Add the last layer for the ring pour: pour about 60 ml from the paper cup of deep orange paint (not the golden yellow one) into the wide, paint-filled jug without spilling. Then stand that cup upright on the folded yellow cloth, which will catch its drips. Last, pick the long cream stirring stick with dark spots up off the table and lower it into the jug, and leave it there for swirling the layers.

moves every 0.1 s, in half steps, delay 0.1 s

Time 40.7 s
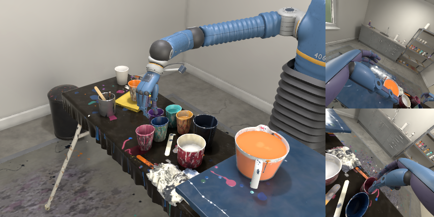C533 R498671499507600492445497416014t517519645i515559642m506536580r492532570e548641635 L652580440410540520519495598116t515527639i523389642m506389642r489389637e766664451

R519518439519478507500t499511499i500494499
R512514462512486504500t498504500i500495500
R507502484504494502500t498504500
Rt499502500i500499500
Rt499505499i500497498m500499498r500500498
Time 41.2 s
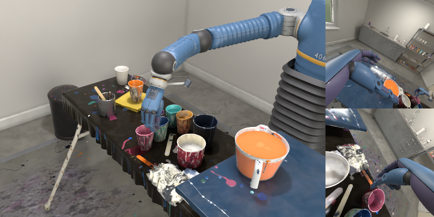C533 R501675488503600505457505410000t516528645i515552643m506535580r492532570e552639621 L652580440410540520519495598116t515527639i523389642m506389642r489389637e766664450

R499498503500500500500t499501499i500499500m500499501r500499500 L500496504
R501498502t499500499i500499500r500500501
R502500499t499503499i500497499m500499500r500500499
R502514492494500506500t499501499i499500500m500499501r500500501
R504534479490502513500t499501499
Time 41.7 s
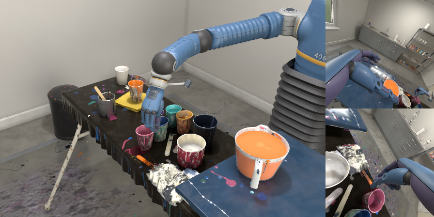C533 R501676487502600504457505410000t517531644i515549641m506535580r492531569e553639621 L652580440410540520519495598116t515527639i523389642m506389642r489389637e766664451

R504560465484504519500i500502501m500499502r500500501 L500496504
R505574455480504521500i500501500
R507578454480502524500 L501496502
R507568458480502521500
R506550471486502516500
